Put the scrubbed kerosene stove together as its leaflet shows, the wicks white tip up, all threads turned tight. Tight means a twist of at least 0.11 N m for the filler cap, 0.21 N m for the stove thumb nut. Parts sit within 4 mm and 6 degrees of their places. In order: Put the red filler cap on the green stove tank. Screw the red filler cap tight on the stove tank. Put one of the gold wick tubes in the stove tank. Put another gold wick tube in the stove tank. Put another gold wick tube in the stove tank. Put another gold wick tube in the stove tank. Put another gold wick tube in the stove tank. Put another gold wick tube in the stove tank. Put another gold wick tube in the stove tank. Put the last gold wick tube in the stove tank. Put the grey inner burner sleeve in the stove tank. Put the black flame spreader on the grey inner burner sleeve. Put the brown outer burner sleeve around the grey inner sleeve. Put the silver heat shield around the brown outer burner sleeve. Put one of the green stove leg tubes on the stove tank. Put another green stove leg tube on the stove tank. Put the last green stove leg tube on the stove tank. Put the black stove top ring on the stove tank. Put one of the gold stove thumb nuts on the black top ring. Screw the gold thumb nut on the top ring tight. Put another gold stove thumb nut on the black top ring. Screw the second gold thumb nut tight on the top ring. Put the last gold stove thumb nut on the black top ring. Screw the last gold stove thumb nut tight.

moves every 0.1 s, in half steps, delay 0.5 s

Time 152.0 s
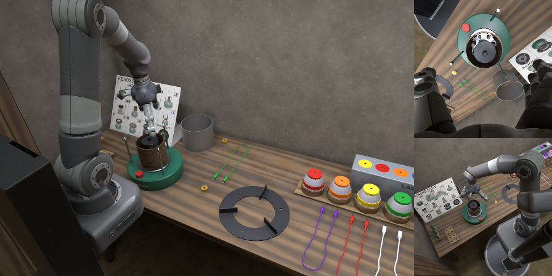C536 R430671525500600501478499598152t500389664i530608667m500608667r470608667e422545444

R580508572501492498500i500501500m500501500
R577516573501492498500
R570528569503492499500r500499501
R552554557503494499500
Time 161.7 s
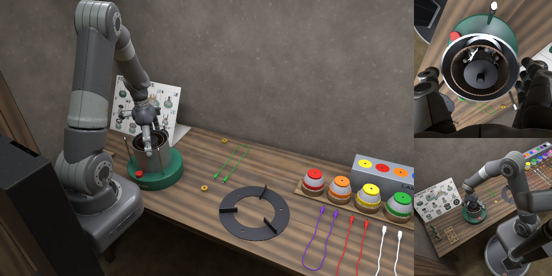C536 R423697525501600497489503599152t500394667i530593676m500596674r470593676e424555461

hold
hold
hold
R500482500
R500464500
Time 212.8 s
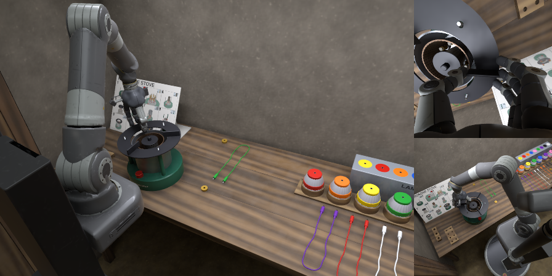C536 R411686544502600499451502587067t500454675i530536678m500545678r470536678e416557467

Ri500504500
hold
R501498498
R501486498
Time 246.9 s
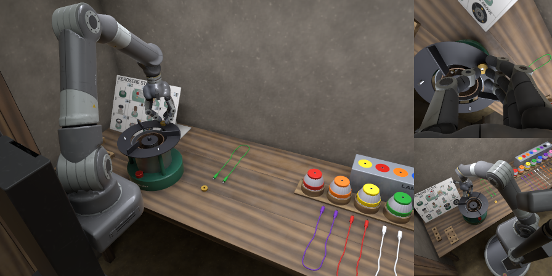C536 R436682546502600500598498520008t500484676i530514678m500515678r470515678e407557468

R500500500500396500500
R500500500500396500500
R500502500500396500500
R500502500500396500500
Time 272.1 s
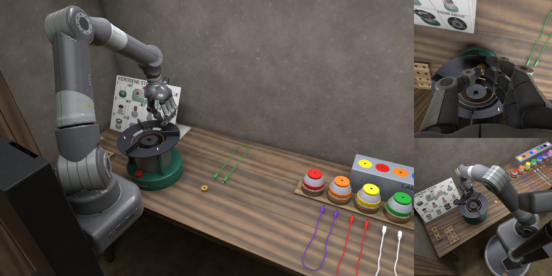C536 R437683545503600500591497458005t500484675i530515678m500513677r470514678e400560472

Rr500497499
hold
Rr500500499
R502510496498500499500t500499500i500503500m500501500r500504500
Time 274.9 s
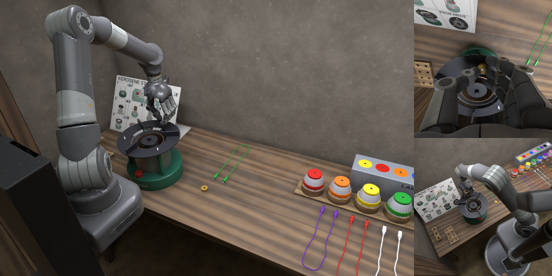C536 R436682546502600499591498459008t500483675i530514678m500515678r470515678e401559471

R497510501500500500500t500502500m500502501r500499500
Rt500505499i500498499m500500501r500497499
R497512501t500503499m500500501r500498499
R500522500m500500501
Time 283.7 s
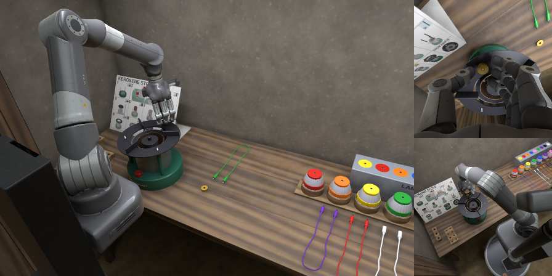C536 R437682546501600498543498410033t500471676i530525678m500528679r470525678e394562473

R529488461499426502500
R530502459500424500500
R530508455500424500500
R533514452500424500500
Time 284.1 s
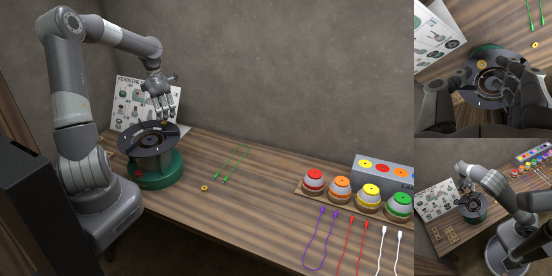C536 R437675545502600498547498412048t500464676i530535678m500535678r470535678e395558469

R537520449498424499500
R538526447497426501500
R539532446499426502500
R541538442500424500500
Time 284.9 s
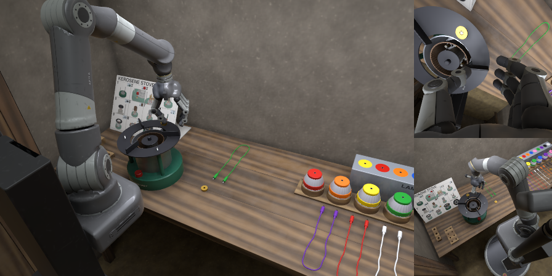C536 R451673525502600500600498508051t500462676i530536678m500536678r470537678e409549454

R539556446500424500500
R538560447499424502500
R536562451498424499500
R531566457498424499500
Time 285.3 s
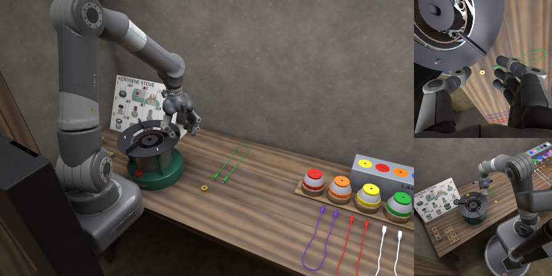C536 R460682513501600501579499561051t500462676i530536678m500536678r470537678e417548451

R526566462500424500500
R524568465500426500500
R522568471500428500500
R515570479500438500500
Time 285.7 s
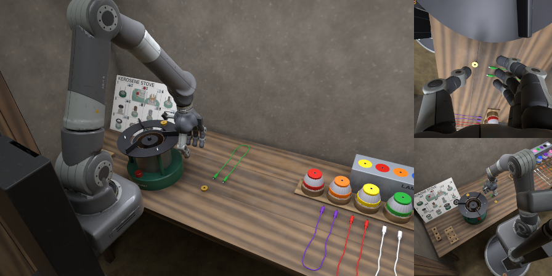C536 R469695501500600501532499595051t500462676i530536678m500536678r470537678e427550452

R511568483501452498500
R507558490501472498500
R502542496
R500524500500498500500
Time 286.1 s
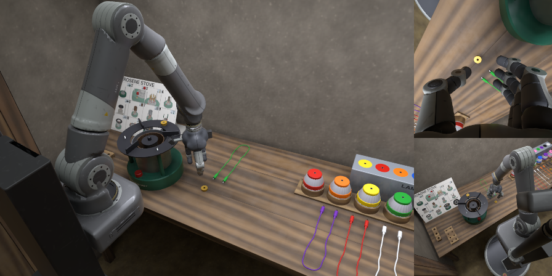C536 R475709492500600500475500597051t500462676i530536678m500536678r470537678e441556454

R500510500
hold
hold
hold
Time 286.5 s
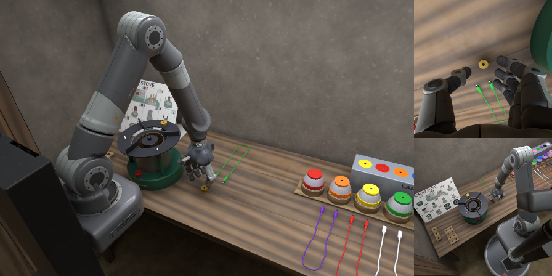C536 R478724488500600500442500581051t500462676i530536678m500536678r470537678e453564457

hold
hold
R500522500t500508500i500492500m500491500r500491500
R500540500t500512500i500488500m500488500r500488500
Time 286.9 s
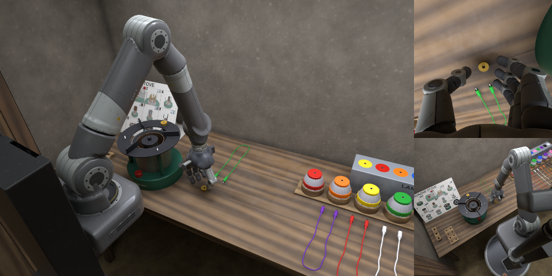C536 R478727488500600500441500581051t500462676i530536678m500536678r470537678e454566459

R500540500t500512500i500488500m500487500r500487500
R500526500t500502500i500499500m500499500r500499500
R498512499t500505499i500498499m500497499r500497499
R500504500t500508498i500496499m500495499r500495499
Rt500511497i500493499m500493499r500493499
Rm500495499r500495499
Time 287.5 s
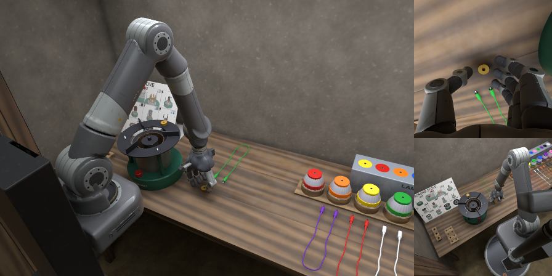C536 R478731488500600500441500581039t500467676i530530678m500530678r470530678e456570461

Ri500496499m500494498r500497499
Rt500507498m500493498r500498499
Rm500492498
hold
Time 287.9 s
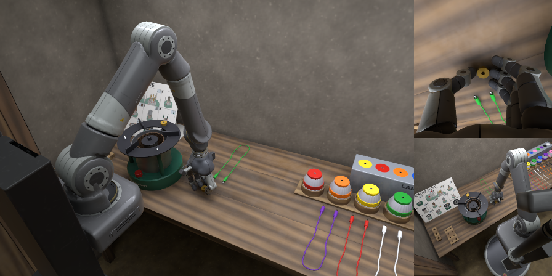C536 R478735488500600500441500581026t500474675i530525678m500524678r470524678e458572463

Ri500499500r500499500
hold
R500498500
R500478500
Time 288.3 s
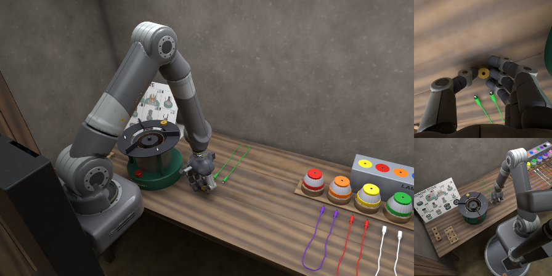C536 R478735488500600500441500581023t500478675i530519677m500524678r470519677e458572463

R499454502500498500500e475464483
R495428502500490500500
R491410504500482500500
R486400506500472500500
R478398509500464500500
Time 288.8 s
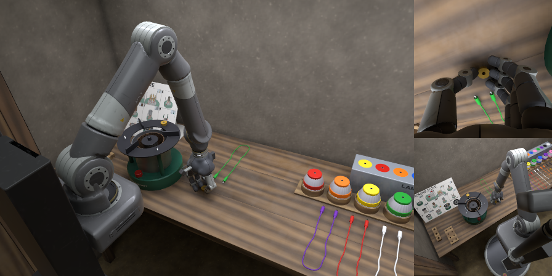C536 R478734488500600500441500581023t500478675i530518676m500524678r470518676e458572463

R469400513498460499500
R461404519497456501500
R452410523499454502500
R444416526499452502500m500490497r500499500
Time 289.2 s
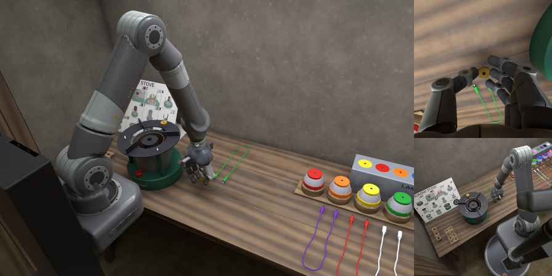C536 R477720489500600501435500576023t500478675i530518676m500524678r470517676e450561456

R435424530497450501500
R428432535499450502500
R421440536499450502500
R418448537500448500500
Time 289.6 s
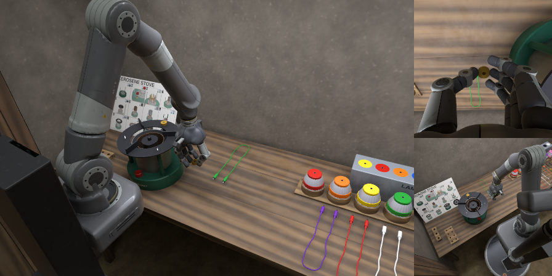C536 R471700491501600501418501558023t500478675i530518676m500524678r470517676e438549442

R412456541500448500500
R409464543499446502500
R408474545499446502500
R406482544499444502500t500505499
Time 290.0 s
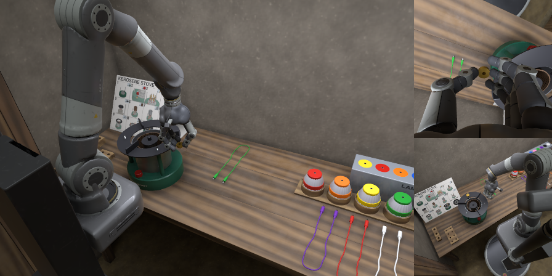C536 R456680498501600500402500519023t500478675i530518676m500524678r470517676e426543433

R406488544499442502500
R406496544500440500500
R409504543500438500500
R410510544501438503500
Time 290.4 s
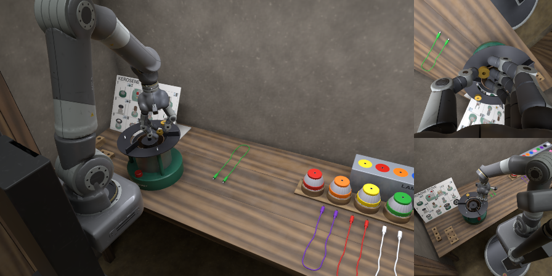C536 R437670507501600500402501479023t500478675i530518676m500524678r470517676e418541430

R423518537501450503500t500505499
R439526527502464501500t500504499r500501501
R460530518502480501500
R480530508500492500500i500500501m500491498
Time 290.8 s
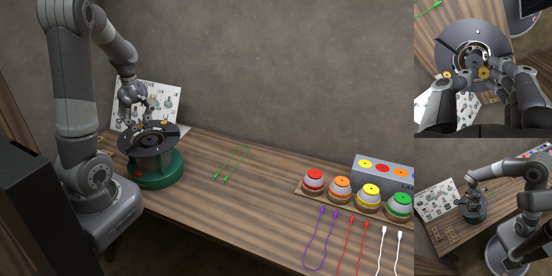C536 R416667516501600500421501439023t500478675i530518676m500524678r470517676e417542435

R494520504t500504499m500493498
R500510500502500501500t500503499i500501501
Rt500502499r500501500
hold
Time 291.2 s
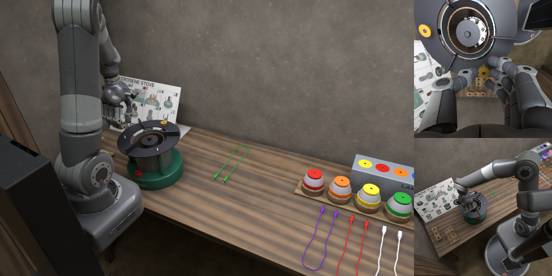C536 R399671524501600500450500414023t500478676i530518676m500524678r470517677e419545446

Ri500501500m500494498
hold
R500502500t500504499m500493498
R502514501499500502500
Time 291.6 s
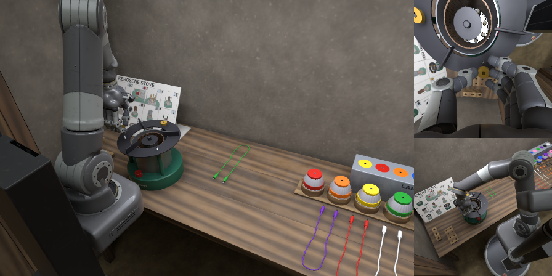C536 R397675526501600500453500412023t500477676i530518677m500524678r470518677e420547450

R504528500t500505499i500499500r500499500
R504536500499500502500
R500536500499500502500
R500530500
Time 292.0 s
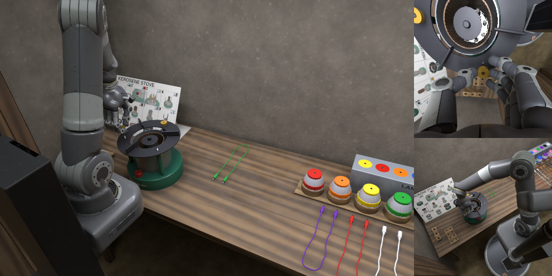C536 R397675525500600500453501412023t500476676i530519677m500523678r470519677e420547449

R500520500t500503499m500494499r500501500
R500512500i500501500
Rt500502499
Rm500495498
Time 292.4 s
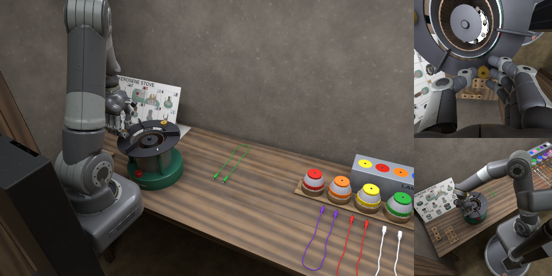C536 R397681526499600499453499412023t500477676i530519677m500523678r470518677e421549453

Ri500501500
R500502500500508500500t500503499i500499500m500493498
R500500500500546500500t500506498i500498499m500491498r500498499
R500500500500586500500t500507498
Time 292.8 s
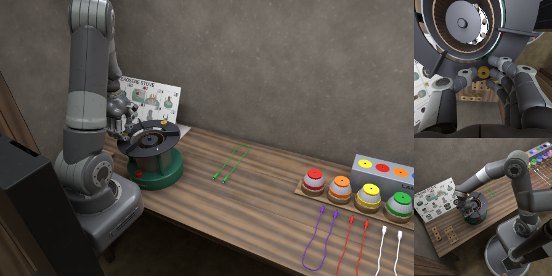C536 R397685525499600499453499412023t500477676i530519677m500524678r470519677e422551456

R501500498501602498500m500491498
R501502498501604498500i500499500
R500502500500602500500
R500500500500602500500t500505498e468496497
R500502500498604499500
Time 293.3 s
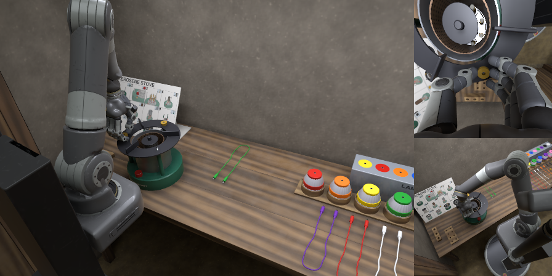C536 R397685525499600499447499415023t500477675i530519677m500524678r470519677e421550456

R500502500498606499500t500504499m500492498
R500500500500608500500m500492498r500500501
R500500500501608498500
R500502500500608500500i500501500
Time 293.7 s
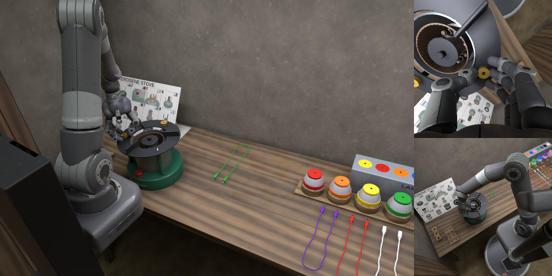C536 R397685525499600500401499484022t500478675i530517677m500524678r470517676e416549455

R500502500500608500500
R500502500500608500500t500504499m500493498
R500502500500608500500r500501500
R500502500500606500500t500503499
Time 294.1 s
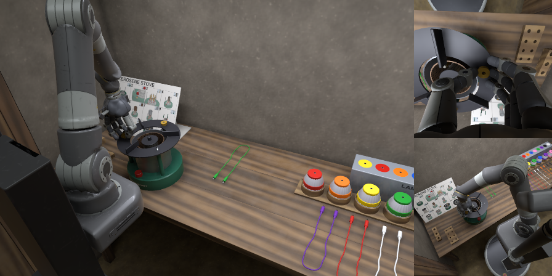C536 R397685525499600500420499561023t500477675i530517677m500524678r470517677e410548454

R500502500500606500500
R499502502500608500500i500501501
R499502502500608500500t500504499
R500502500500608500500
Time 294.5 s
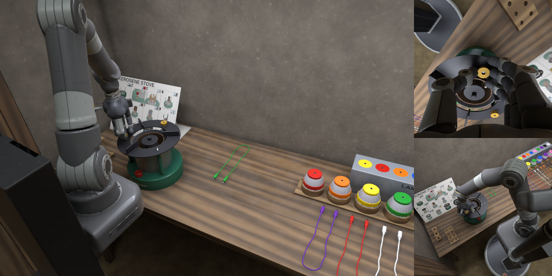C536 R397685525500600500491500600023t500477676i530518677m500523678r470517677e405548454

R500502500500608500500
R501502503500608500500
R501500503500606500500
R502500501500606500500
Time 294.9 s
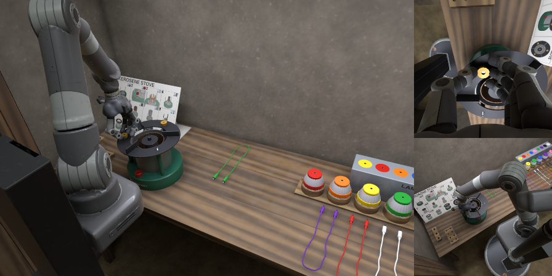C536 R397685525500600500558500581023t500477676i530518677m500523678r470518677e400548453

R502502501500608500500
R502502501500608500500
R502502501500608500500e464506500
R502502501500608500500
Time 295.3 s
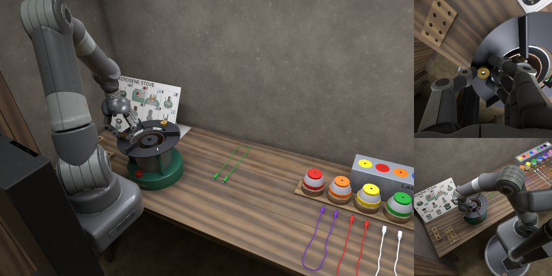C536 R396685525500600500599500513023t500477676i530519678m500523678r470518677e395549454

R502500501501604498500
R502500501501570498500t500503499m500494498
R502502501500528500500
hold
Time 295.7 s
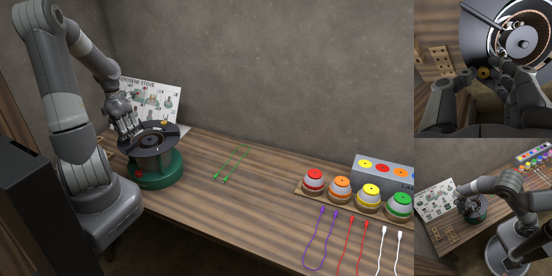C536 R397685526500600500570500429023t500477676i530519678m500523678r470518677e390549453

hold
R500500500m500494499
R500498500t500501500m500498500
R500492500t500499500m500501500
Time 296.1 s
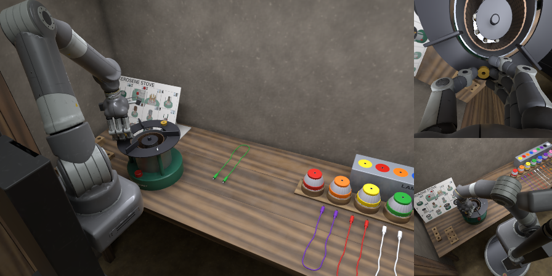C536 R397685526500600500507500400023t500477676i530519678m500523678r470518677e383551453

R500486500t500498500i500502500m500502500r500502500
R500482500t500497500i500504500m500503499r500504500
R500480500t500496500i500504500r500504500
R500488500i500504500m500501500r500505500
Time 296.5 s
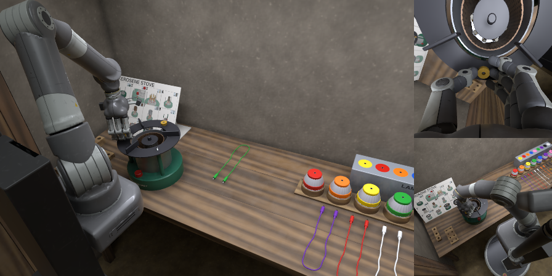C536 R397685526500600500504500400023t500477676i530519678m500524679r470518677e383551453

Ri500503500m500499500
Rr500503501
hold
hold
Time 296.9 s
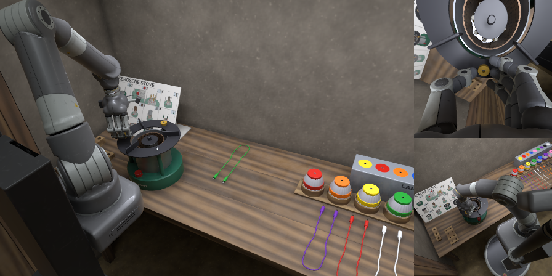C536 R397682526500600500504500400028t500475676i530522678m500526678r470520677e384550451

hold
R500500500
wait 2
R499500497500454500500t500509500i500492500m500491500r500491500
R499500497498408499500t500503499i500499500m500498499r500498499
R501500498498394499500t500509497i500496499m500495498r500495498
